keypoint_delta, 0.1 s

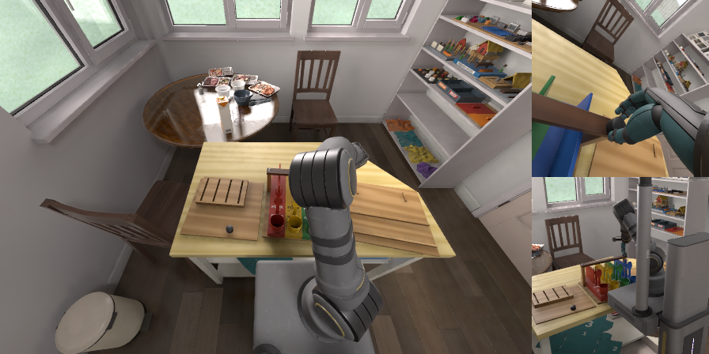R 297 578 487, 0 100 0, 50 0 86, 25, tips 7 24 106, 17 64 105, 5 58 108. Base. Head 0 52. Camera 751, 0 78 62, 100 0 0

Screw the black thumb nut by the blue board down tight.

R502501502505500516495500486t509526492i500500500m499483494 B500500500
